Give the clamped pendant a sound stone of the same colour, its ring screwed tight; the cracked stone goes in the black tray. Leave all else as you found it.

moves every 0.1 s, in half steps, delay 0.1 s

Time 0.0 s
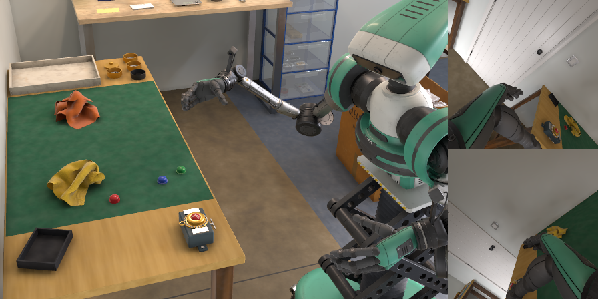C532 R489685614505510401400495494096t515488623i521606624m504606625r487607622l472604602e582729670 L570691470422524558553477582096t515512623i521394624m504394625r487393622l472396602e653741506

hold
R502494501 L500494500
R502480501e506476513 L502482501e512482498
R502464501499500502500e509454521 L504466502499500502500e520462499
R504450502e509438521 L504452502e522448498
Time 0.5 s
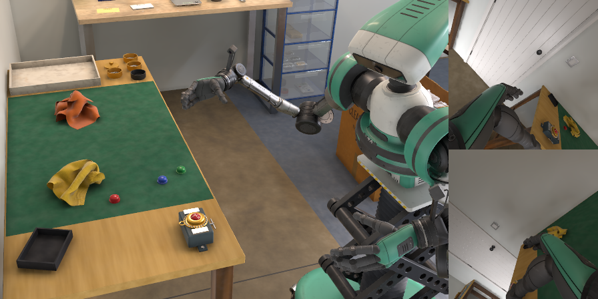C532 R489682614505510401400495494096t515488623i521606624m504606625r487607622l472604602e582728671 L570689470422524558553477582096t515512623i521394624m504394625r487393622l472396602e654740505

R504448502e507436520 L504446502e518446492
R502444501e504436517 L500446500e513446488
R498452499e504442512 L499454497e512450496
R498458499e505446509 L499458497e511452500
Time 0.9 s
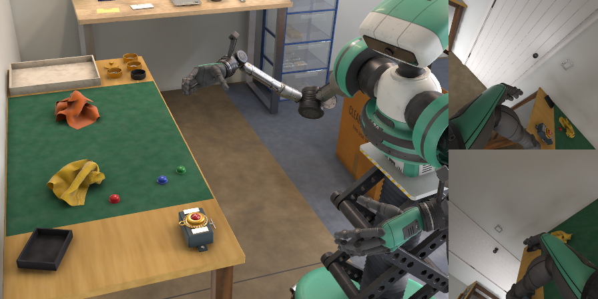C532 R490671614505510401400494494096t515488623i521606624m504606625r487607622l472604602e583714675 L570678471422524558554478582096t515512623i521394624m504394625r487393622l472396602e657729503

R500460500e506448507 L500458500e510452502
R502460501e506448507 L502458501e510452502
R500458500e503446508 L500458500e511452500
R498458499e503448508 L500460500e511452500
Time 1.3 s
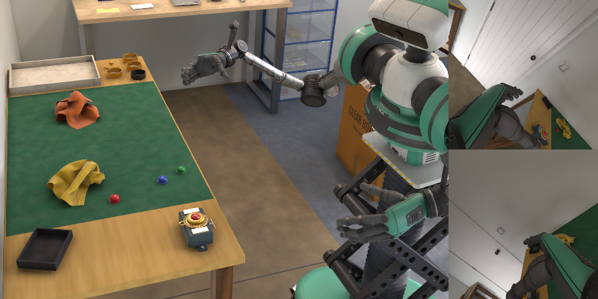C532 R490662614505510401400494494096t515488623i521606624m504606625r487607622l472604602e584703677 L570669471422524558554478582096t515512623i521394624m504394625r487393622l472396602e659719503

R498462499e504450506 L498460499e509454499
R500462500e504450506 L498460499e509454499
R500462500e505448509 L500460500e509454499
R498466499e505448509 L500468500501500498500e512456503
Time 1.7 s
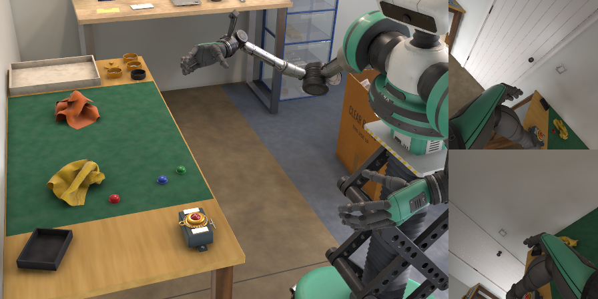C532 R490654614505510401400494494096t515488623i521606624m504606625r487607622l472604602e585693678 L570660470422524558554478582096t515512623i521394624m504394625r487393622l472396602e661709503

R498478499501500498500e507456505 L498480499e514462508
R498494499e505476504 Le510478506
hold
hold
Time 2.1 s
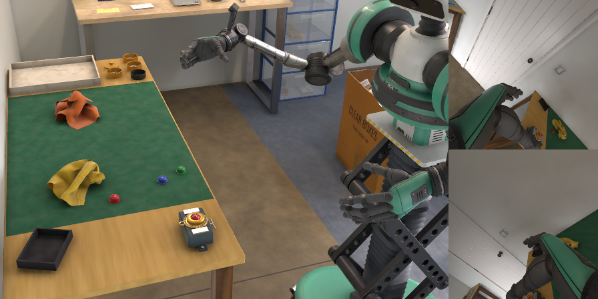C532 R490651614505510401400495494096t515488623i521606624m504606625r487607622l472604602e586684679 L570657471422524558553478581096t515512623i521394624m504394625r487393622l472396602e664701504

hold
hold
hold
B504497505
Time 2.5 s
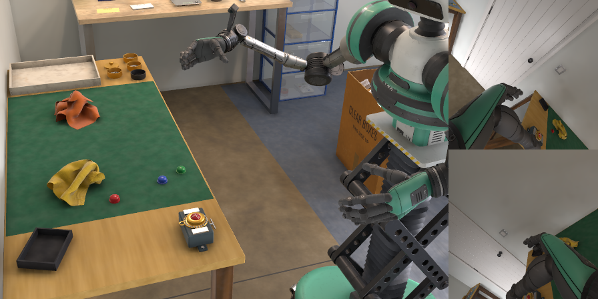C532 R489651614505510401400495494096t515488623i521606624m504606625r487607622l472604602e586684679 L570657470422524558553477581096t515512623i521394624m504394625r487393622l472396602e664702504

B510493512
B518488521
B525483529
B531479537
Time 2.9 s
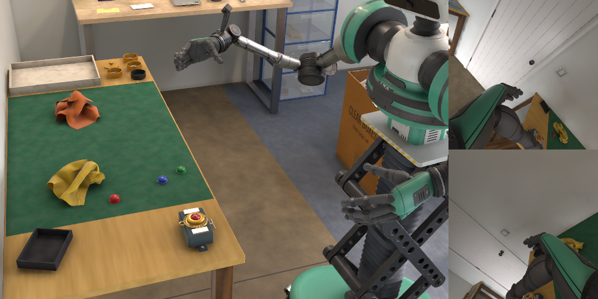C532 R483650609509510401401495490096t515488623i521606624m504606625r487607622l472604602e579684679 L570657469420524554550478584096t515512623i521394624m504394625r487393622l472396602e662702506

B536475543
B540473548
B544471552
B546470554
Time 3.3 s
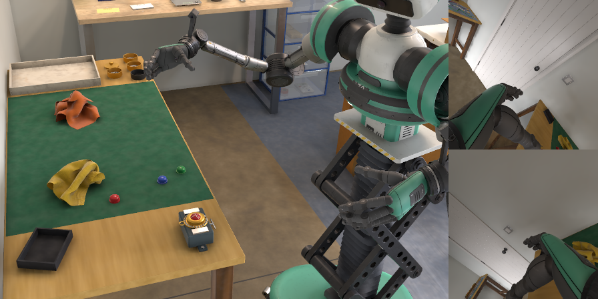C532 R463650593522510403403495478096t515488623i521606624m504606625r487607622l472604602e551684675 L566657466413524544539478589096t515512623i521394624m504394625r487393622l472396602e654702513

B548470555
B547470555
B546471554
B543472551
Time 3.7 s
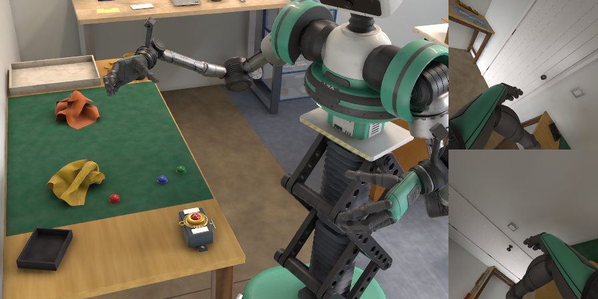C532 R441651570537510408407495463096t515488623i521606624m504606625r487607622l472604602e515684665 L563657460408524530524478594096t515512623i521394624m504394625r487393622l472396602e643702521

B539474546
B534477541
B528481534
B522485526
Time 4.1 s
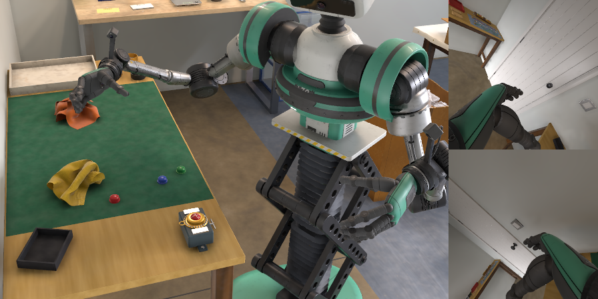C532 R426651548549510413413495451096t515488623i521606624m504606625r487607622l472604602e486684652 L561657456405524517512478597096t515512623i521394624m504394625r487393622l472396602e632702526

B515489518
B508494510
hold
hold
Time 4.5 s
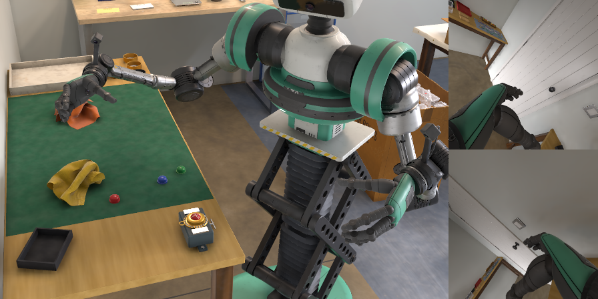C532 R421651540553510415415495447096t515488623i521606624m504606625r487607622l472604602e475684645 L561657454404524513508477597096t515512623i521394624m504394625r487393622l472396602e628702528

hold
hold
hold
hold
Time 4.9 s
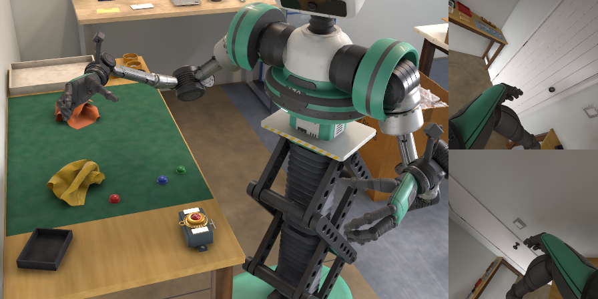C532 R422650541552510415415495447096t515488623i521606624m504606625r487607622l472604602e475684645 L562657454404524513508478597096t515512623i521394624m504394625r487393622l472396602e628702528

hold
hold
hold
Ri499500500m500491500r500498500
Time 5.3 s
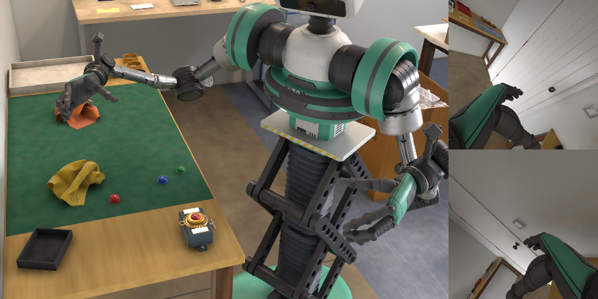C532 R422650541552510415415495447096t515488623i521606624m504606625r487607622l472604602e475684645 L561657454404524513508478597096t515512623i521394624m504394625r487393622l472396602e628702528

Ri497500500m500470494r500475500l501490505
Ri495500500m501448474r501445484l504460505
Ri495500500m502451454r502442458l507438483
Rm502472459r502465448l506450456
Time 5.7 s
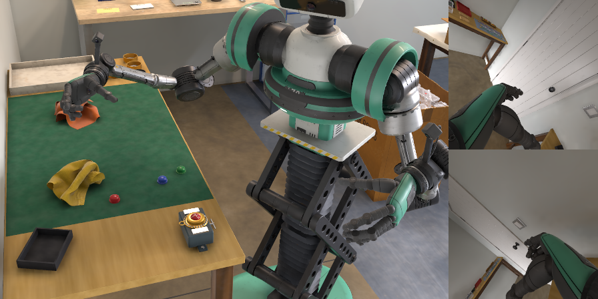C532 R422650541552510415415495447079t515488623i517605624m505560608r488561613l475574609e475684645 L561657454404524513508478597096t515512623i521394624m504394625r487393622l472396602e628702528

Rm501492477r501490464l503479457
Rl500499478
Rm500500498l500501494
hold
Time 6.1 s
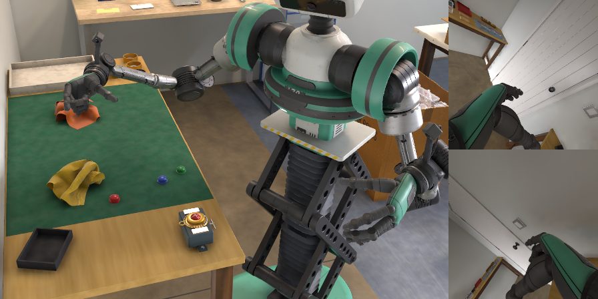C532 R422650541552510415415495447072t515488623i515605624m506544575r490540567l478539563e475684645 L561657454404524513508478597096t515512623i521394624m504394625r487393622l472396602e628702528

Rl501500498
hold
Rl500500498 Li499500500m500505500r500501500
Li497500500m500529496r500518501l500505503
Li496500500m501553477r501547490l503533506
Li496500500m502551460r502561461l507560489
Li497500500m502529457r502542450l507555459
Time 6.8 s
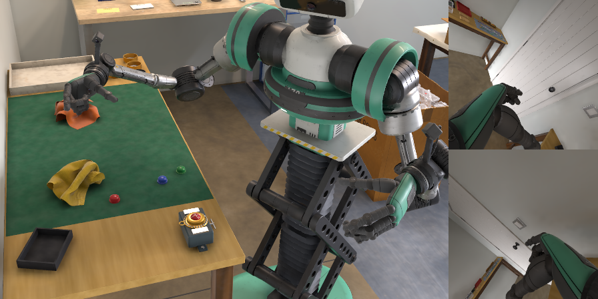C532 R422650541552510415415495447072t515488623i515605624m506544575r490540567l478539560e475684645 L561657454404524513508478597086t515512623i518395624m504427618r488418621l473408608e628702528

Lm501509473r501515459l502527455
Lm500501490r501502482l501504474
Lm500500497l500499491
Lr500500498l501500496
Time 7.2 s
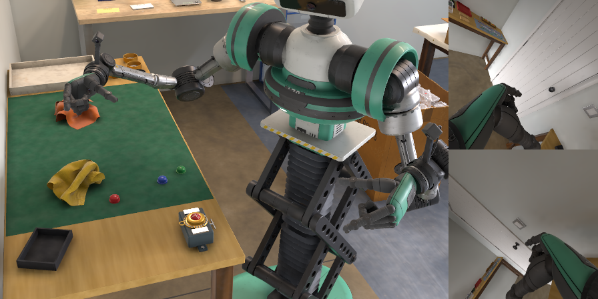C532 R422650541552510415415495447072t515488623i515605624m506544575r490540567l478539560e475684645 L561657454404524513508478597071t515512623i515396624m506456576r490459568l478462564e628702528

Ll500499497
Lr500500499
hold
hold
Rt500505502i500490502 L490506509496510498500t500495501i500505501
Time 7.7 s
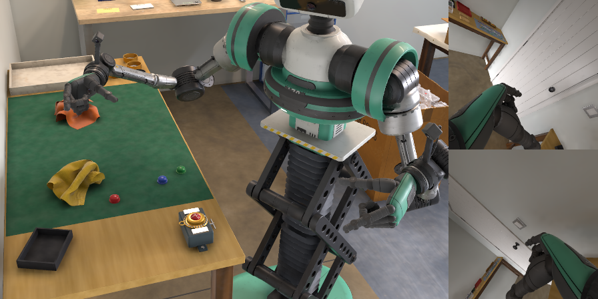C532 R422650541552510415415495447072t515488623i515605624m506544575r490540567l478539560e475684645 L561657454404524513508478597071t515512623i515396624m506456575r490460566l478461560e628702528

Rt500510502i500484502 L480514518491524496500t500490501i500510501
Rt500511501i500485501 L466524530485538494500t500488501i500512500
Rt500512500i500489500 L457530537481548492500t500487500
Rt500510500i500489500 L450534543477554493500t500488500i500509499
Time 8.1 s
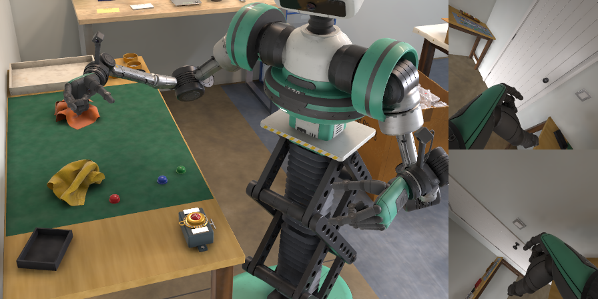C532 R422650541552510415415495447052t515499625i515589626m506544575r490540567l478539560e475684645 L556661459409529529526485595053t515501624i515409626m506456575r490460566l478461560e628701528

Rt500510500i500489500 L448534544474556494500t500494500i500506500
Rt500511500i500490500 L449532542472556495500t501480499i501522499m500500497r500500498l501500498
Rt500510500i500495500 L450530543470556499500t500499500i500503500m500501500r500500501l501500500
Rt500509500i500497500 L453530541470556501500t501485498i501513498m500501499r500500499l500500499
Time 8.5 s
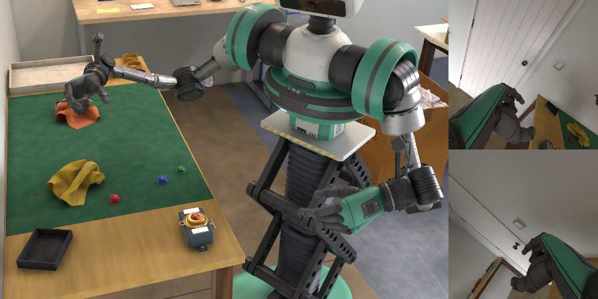C532 R422650541552510415415495447032t515512625i515576626m506544575r490540567l478539560e475684645 L546668469428540556561500579028t516484624i516425625m506456573r490460565l479461559e628700523

Rt500507499i501488498m500500499r500500498l501501498 L452532543469556502500t499506500i499492500m500500501r500500501l500500501
Rt500499500i500499500r500500499l501500499 L452530543467554506500
Rt500502500i500499500 L452530543467554508500
Rt500501500i499505500m500500501 L453528541466554510500e457494468
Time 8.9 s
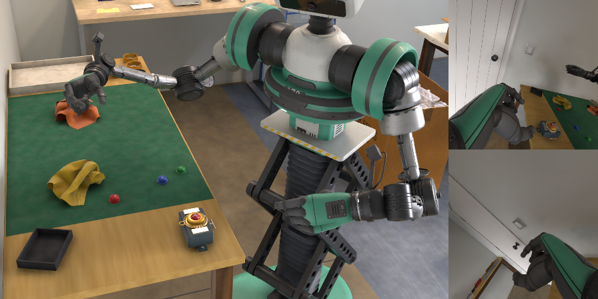C532 R422650541552510415415495447024t515518624i516570625m506544574r490540565l479539559e475684645 L537675479452553570587517547035t515487624i515419625m506456574r490460566l479461560e623698516

L453528541466554510500
Ri500502500 L454528544467552512500
L456528545469552513500
L456528545468552515500
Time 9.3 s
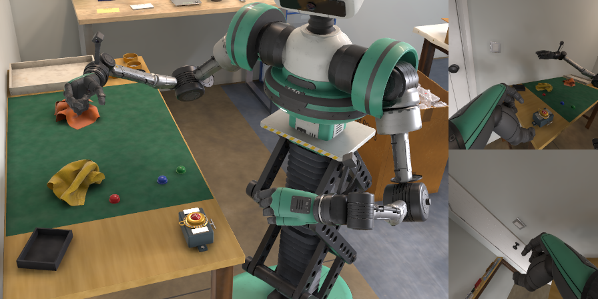C532 R422650541552510415415495447023t515520624i515574625m506544575r490540566l479539559e475684645 L529681488475567570595531505037t515489624i515418625m506456574r490460566l479461560e615697509

L454528544468552515500
L454528544469552518500
L455528547471554518500e458480470
L455528547471554518500e461476469
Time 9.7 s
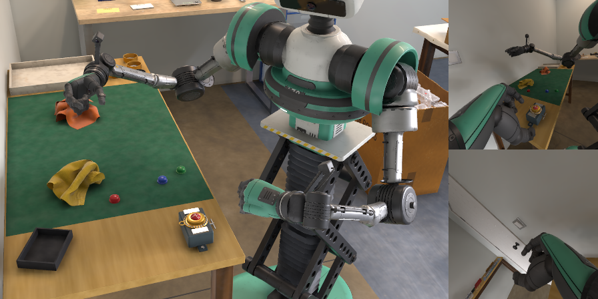C532 R422650541552510415415495447023t515520624i515574625m506544575r490540566l479539559e475684645 L520688497491580560584538461037t515489624i515418625m506456574r490460566l479461560e604694504

L458528546471552518500e462470465
L457528547473554519500e455472473
L457530547473554519500e450468473
L454530548475554520500e443468481
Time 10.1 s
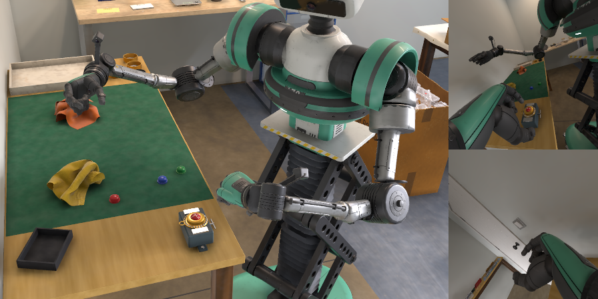C532 R422650541552510415415495447023t515520624i515574625m506544575r490540566l479539559e475684645 L511694507501590543556535425037t515489624i515418625m506456574r490460566l479461560e595689498

L454530548477554519500e440464482
L456530551478556517500e435466491
L456532551478558517500e431462494
L453532552478558517500e425460504
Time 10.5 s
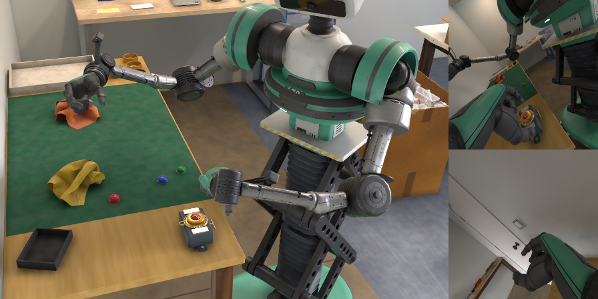C532 R422650541552510415415495447023t515520624i515574625m506544575r490540566l479539559e475684645 L502701516504596527517525405037t515489624i515418625m506456574r490460566l479461560e583682494

L453532552481558516500e422452507
L454532555481560514500e418442510
L455536553483560510500e417436518
L460542546484558508500e418442532
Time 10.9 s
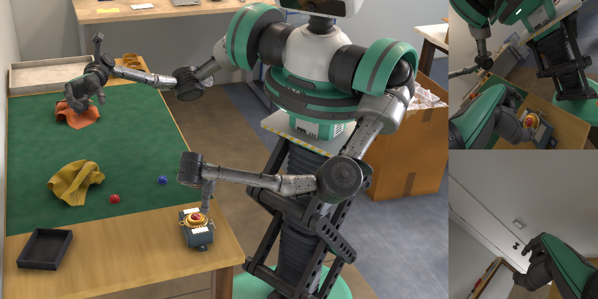C532 R422650541552510415415495447023t515520624i515574625m506544575r490540566l479539559e475684645 L493708527502599511473511404037t515489624i515418625m506456574r490460566l479461560e567672496

L468546537486552507500e428452540
L479542524489542506500e449464535
L491532511491530505500e469476524
L498518504497516503500e485488511
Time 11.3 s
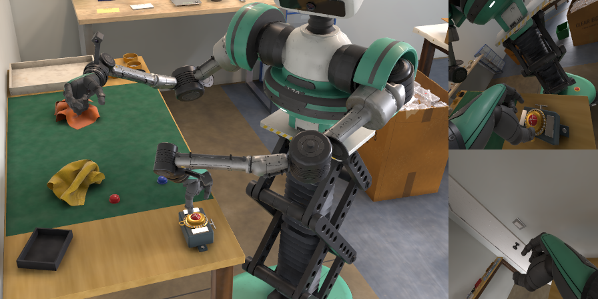C532 R422650541552510415415495447023t515520624i515574625m506544575r490540566l479539559e475684645 L487717533501600501442501419037t515489624i515418625m506456574r490460566l479461560e552661503

hold
hold
hold
hold
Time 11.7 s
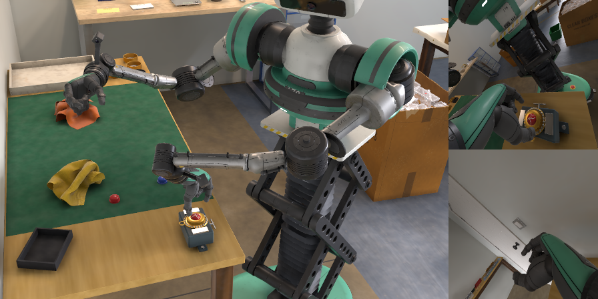C532 R422650541552510415415495447023t515520624i515574625m506544575r490540566l479539559e475684645 L487719533500600500438500421037t515489624i515418625m506456574r490460566l479461560e550660504

L495520502
L490538504e484498519
L491544505
L495534502
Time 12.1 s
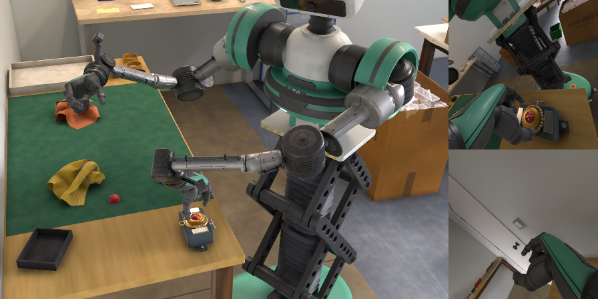C532 R422650541552510415415495447023t515520624i515574625m506544575r490540566l479539559e475684645 L486724533500600500438501421037t515489624i515418625m506456574r490460566l479461560e548660507

L499528502
L501520498
L501512498
L500504500
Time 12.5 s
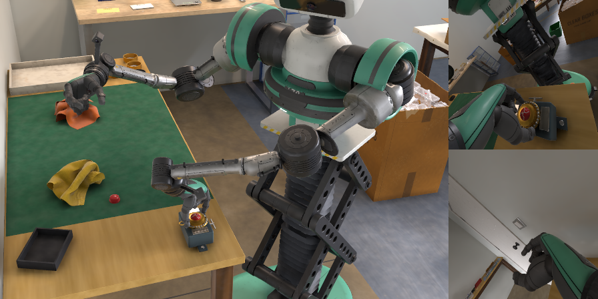C532 R422650541552510415415495447023t515520624i515574625m506544575r490540566l479539559e475684645 L485729533500600501438501421037t515489624i515418625m506456574r490460566l479461560e547661510

hold
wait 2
Lt500496500i500503500
L499500502498498499500t500491500i500509500
Lt500497500i500503500
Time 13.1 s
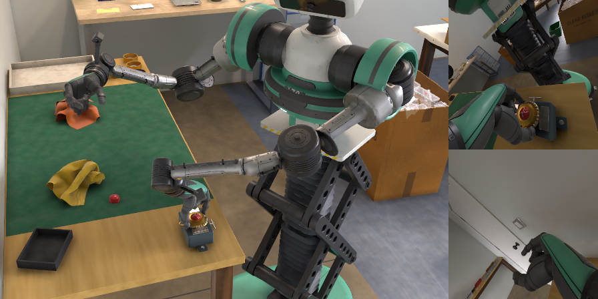C532 R422650541552510415415495447023t515520624i515574625m506544575r490540566l479539559e475684645 L485729533500600500438501421036t515488624i515418625m506456574r490460566l479461560e547662510

Lt501490499i501509499m500500498r500500498l500500499
Lt501493499i501506499m500500497r500500497l500500498
L500500500500494500500t501492499i501508499m500500497l500500497
L501500498500468500500t501491499i501509499m500500497r500500497
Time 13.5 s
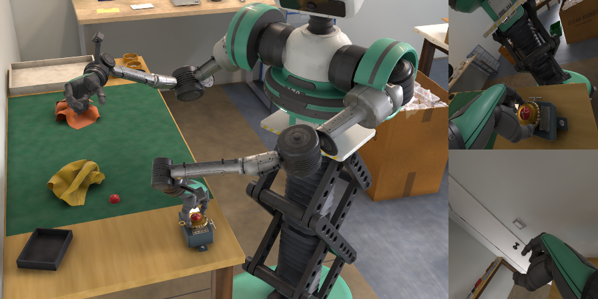C532 R422650541552510415415495447023t515520624i515574625m506544575r490540566l479539559e475684645 L485729534501600500439500421028t515483624i515423625m506456572r490460564l478461559e547662510

L501500498500440500500t501490499i500510499m500500497r500499498l501499498
L502500496500416500500t501489499i500510499r500499498l501499498e572520430
L500500496501402498500t502488498i501512498m500500498r500499498
L500500496501402498500t502487498i501514498l500500498
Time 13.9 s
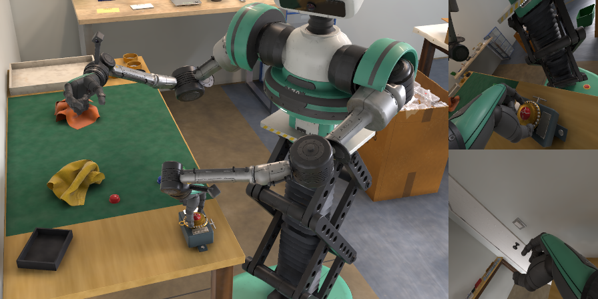C532 R422650541552510415415495447023t515520624i515574625m506544575r490540566l479539559e475684645 L485729534500600499471499404027t514482624i515424625m506456569r490459561l479460556e555665501

L499500497501414498500t502487498i501516498r500499498
L501500498502446501500t502486498i501517497m500500499
Lt502485497i502518496m500500498
Lt502483497i502519496r500500499l500499499
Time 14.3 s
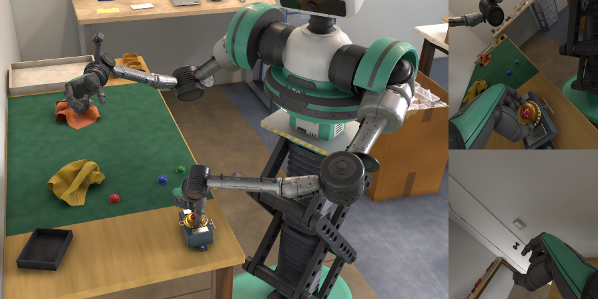C532 R422650541552510415415495447023t515520624i515574625m506544575r490540566l479539559e475684645 L485729534500600500527500404026t514481624i515424625m506456567r490458559l479460554e569668491

Lt503482496i502520495m500499498
L499500497500494500500t503481496r499499498l500499499
L501500498500466500500m500499498l500500499e523494481
L502500501499436497500t502483496i501518496r500499498l500500498
